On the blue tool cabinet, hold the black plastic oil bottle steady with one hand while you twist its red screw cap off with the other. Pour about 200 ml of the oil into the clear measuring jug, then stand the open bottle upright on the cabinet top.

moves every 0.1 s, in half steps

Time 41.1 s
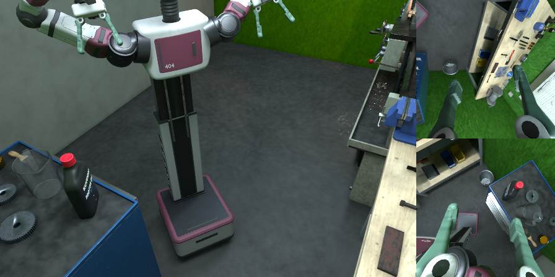C540 R411598471517589457403508478100e352579505 L550607515538584461592463509100e551570591

R500500500500500500476
R499504491500502500500
R496510479498508501500
R492526453499518503500
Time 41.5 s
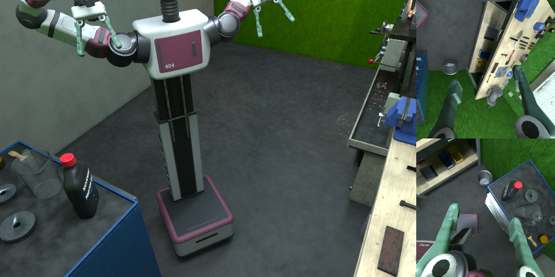C540 R411599468514589456402507482093e352579504 L550607515538584461592463509100e551570591

R486542424498528504500
R478556408493534504500
R473564404492536505500
R467568410490534506500
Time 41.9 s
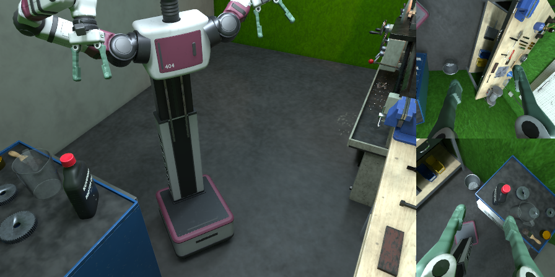C540 R406613448499587451400503508076e353581495 L550607515538584461592463509100e551571591

R462572417488532507500
R461578426487530506500
R458580432485526507500e495538465
R459580438485524507500e505496497
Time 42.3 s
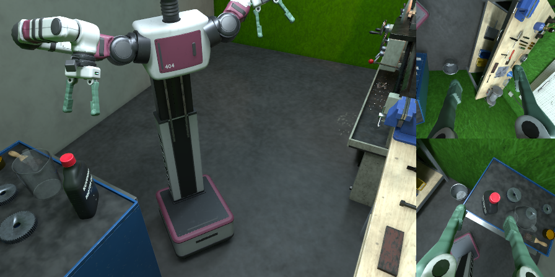C540 R397630431484582445404500528076e352589487 L550607515538584461592463509100e551571591

R459576450487520506500e516462511
R462564465489516505500e505494497
R473546479490510504500e490532485
R483528487494506501500e490534487
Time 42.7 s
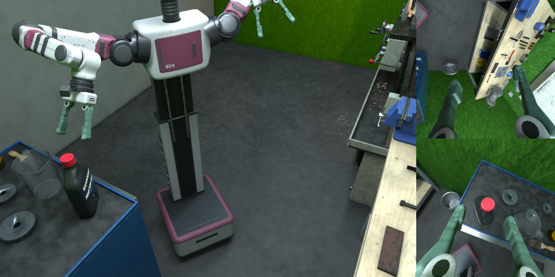C540 R390643424476577441408500538076e353589486 L551607515538584461592463509100e551571591

R490514492
R496504498
hold
hold
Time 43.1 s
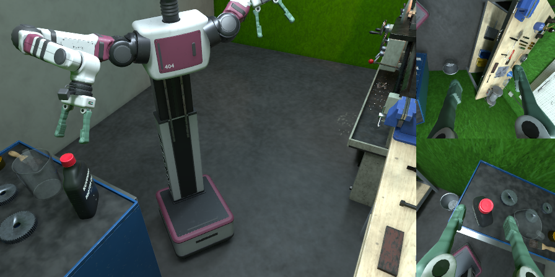C540 R389644424475577441408500539076e352591485 L550607515538584461592463509100e551571591

hold
R499502498502500499486
R495506492505500497500
R489510483515500493500e489544486
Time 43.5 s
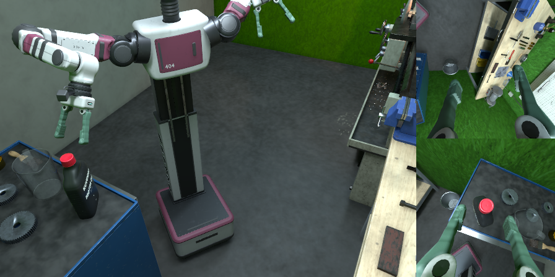C540 R388645423476579444408500539072e352591485 L551607515538584461592463509100e551571591

R488516477522500491500
R486524473522498491500
R487528475519498493500
R490530480511500495500
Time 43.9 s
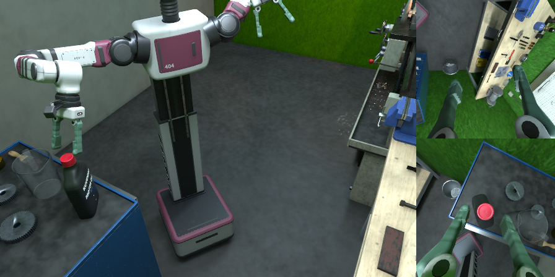C540 R385650417483589458408500538062e350609479 L550607514538584461592463509100e551571591

R495532484
R494532487
R494530487
R496522490
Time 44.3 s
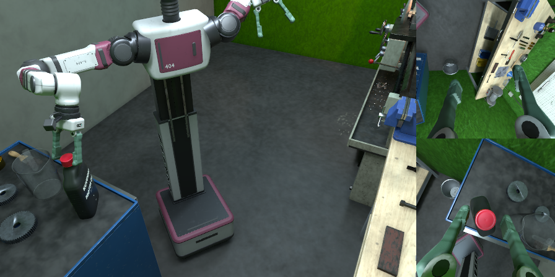C540 R384657414483589458408500538062e350617477 L550607515538584461592463509100e551571591

R499512494
R498504497
hold
hold
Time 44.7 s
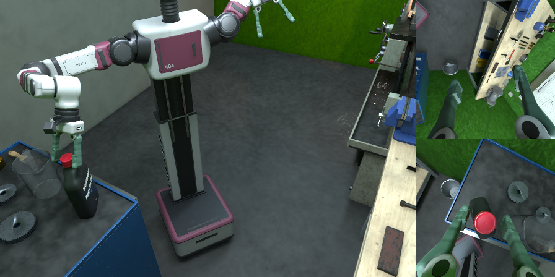C540 R384658413483589458408500538062e350618477 L550607515538584461592463509100e551571591

R501498502500500500460
R500498500500500500460
R500500500500500500460
hold
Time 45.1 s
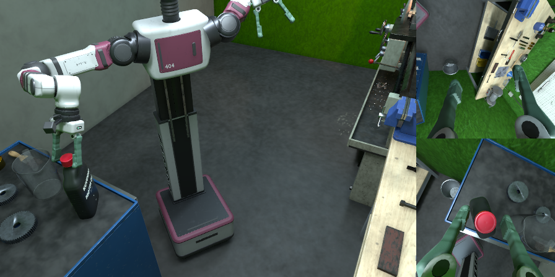C540 R384658414483589458408500538060e350618477 L550607515538584461592463509100e551570591

R500500500
R500500500500500500460
R500500500500500500460
R500500500500500500460
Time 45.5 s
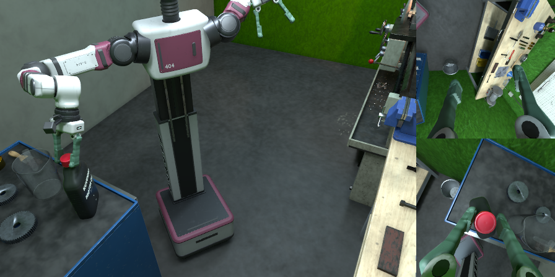C540 R384658413483589458408500538038e350618477 L550607515538584461592463509100e551571591

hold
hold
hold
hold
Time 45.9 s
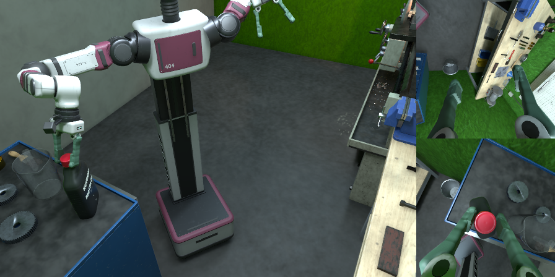C540 R384658413483589458408500539037e350618477 L550607515538584461592463509100e551571591

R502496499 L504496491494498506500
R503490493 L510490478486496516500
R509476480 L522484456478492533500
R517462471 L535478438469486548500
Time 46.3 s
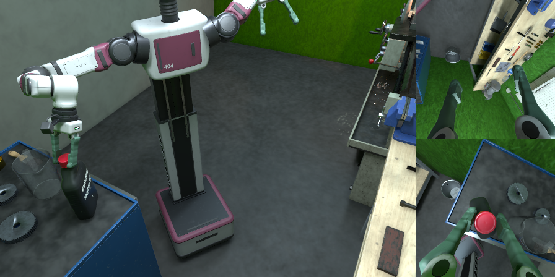C540 R384655410483589458408501538038e352620474 L553604507524584452597482517100e558576588

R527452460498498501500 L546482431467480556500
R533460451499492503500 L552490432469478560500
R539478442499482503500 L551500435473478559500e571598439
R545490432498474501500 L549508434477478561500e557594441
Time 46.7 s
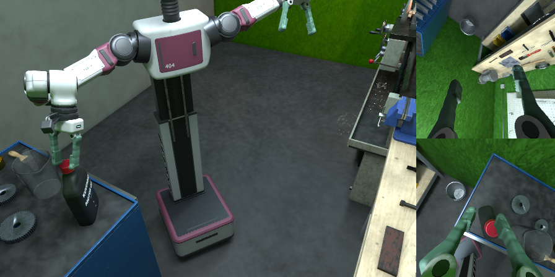C540 R392648399487589457404500529038e363627463 L564603493495576435589533531100e573593577

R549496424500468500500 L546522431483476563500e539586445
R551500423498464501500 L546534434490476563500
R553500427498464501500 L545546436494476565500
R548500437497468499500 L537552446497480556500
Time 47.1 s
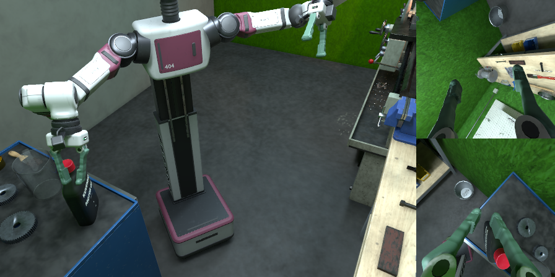C540 R404647382499590456400500503015e378630452 L574612478472563427555572542100e581613564

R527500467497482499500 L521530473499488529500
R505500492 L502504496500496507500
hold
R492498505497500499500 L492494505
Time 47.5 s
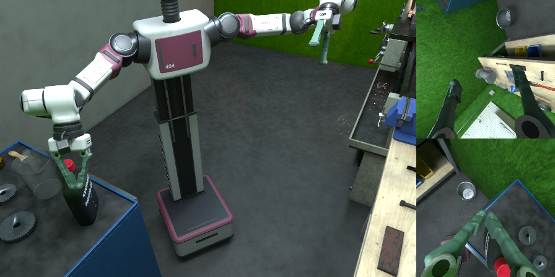C540 R406647380501589455400500498000e382629450 L576614476470560426548576543100e581619561

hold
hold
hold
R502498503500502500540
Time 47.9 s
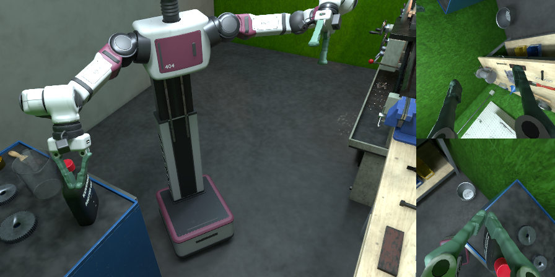C540 R406647380501589454400500498000e381629450 L576614476470561426548576543100e581619561

R494496513498502501540
R484492531496506500540
R478488547493512500540
R472484560489516502540
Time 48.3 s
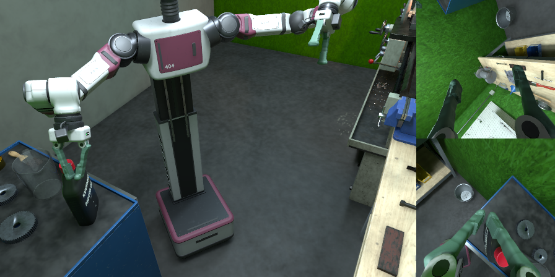C540 R403645387497587450400499505009e375630454 L576614476470561426548576543100e581619561

R470484568489518502540
R470488573489520502540
R468492574489520502540
R468498574489520502540
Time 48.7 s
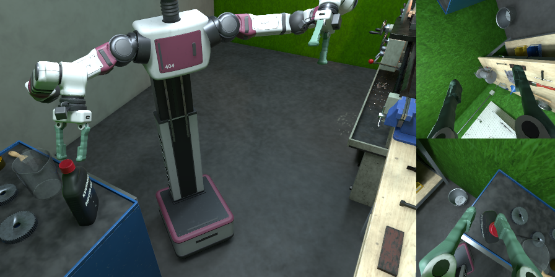C540 R396643403487581443402498520044e360625464 L576614476470561426548576543100e581619561

R467502572488518500536
R470502566491516501500
R477502557494514501500
R486502537497510499500
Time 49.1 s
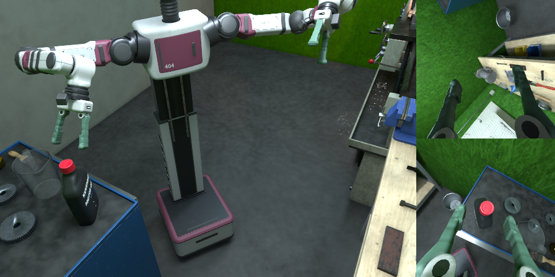C540 R390644417479576439405499531076e350607479 L576614476470561426548576543100e581619561

R494502518
hold
R499502498500500500500
hold
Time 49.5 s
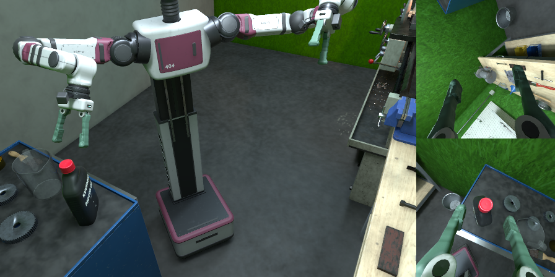C540 R390644418479576439405500532076e350599482 L576614476470561426548576543100e581619561

hold
hold
R501498502
R499500498500500500486
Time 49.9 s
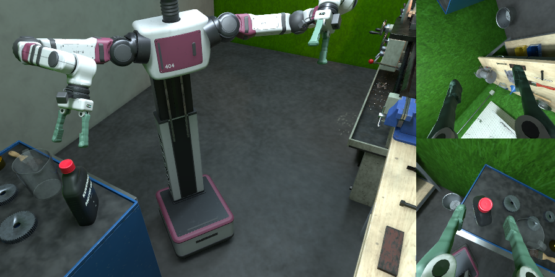C540 R389644418479577439405500532076e350600482 L576614476470561426548576543100e581619561

R497506492
R494516483
R489528471
R486536466500502500500
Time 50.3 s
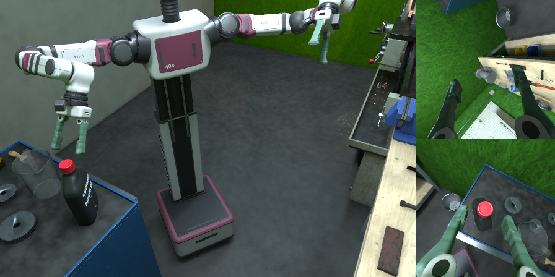C540 R388648413479577439405500532064e350606480 L576614476470561426548576543100e581619561

R487536468
R489534471
R490532476
R494524483
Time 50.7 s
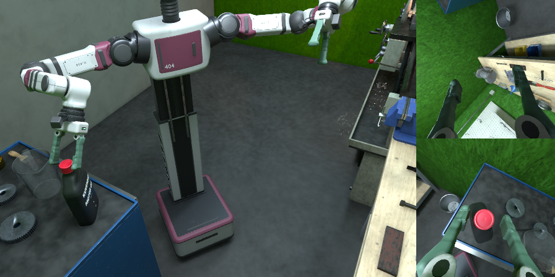C540 R385656407479577440406500533062e350618477 L576614476470561426548576543100e581619561

R496512490
R499506494
R499502498
hold
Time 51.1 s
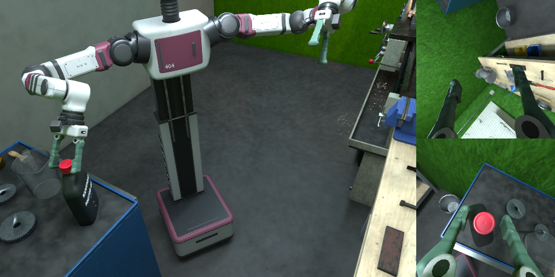C540 R385657406478577439406500533062e351621477 L576614476470561426548576543100e581619561

hold
R501500502499500498460
R500500500500500500460
R500500500500500500460
